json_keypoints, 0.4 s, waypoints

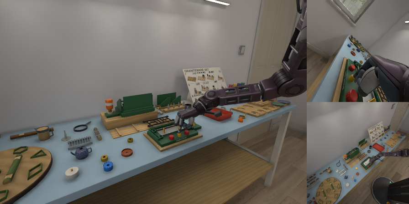R 410 -150 45, 23 25 -94, 61 71 34, 0, tips 18 37 68, 14 43 105, 5 37 62, -9 34 56, -19 32 50. Base. Camera 175 391 355, 55 -79 -29, -82 -57 -1
{"arm": {"points": [382.7, -180.5, 158.1, 404.4, -157.0, 42.0, 416.6, -142.8, 48.9], "thumb": [18.0, 37.4, 67.6], "index": [14.0, 43.0, 105.4], "middle": [4.9, 36.7, 62.5], "ring": [-8.8, 34.0, 55.5], "little": [-18.6, 32.3, 50.3]}, "base": [0.0, 0.0, 0.000]}

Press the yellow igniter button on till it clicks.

{"arm": {"points": [382.4, -178.1, 129.8, 402.0, -156.5, 12.9, 414.3, -142.1, 19.4], "thumb": [18.0, 37.4, 67.5], "index": [13.7, 40.4, 104.5], "middle": [4.9, 36.7, 62.4], "ring": [-8.8, 34.1, 55.4], "little": [-18.5, 32.3, 50.2]}, "base": [0.1, 0.0, 0.000]}
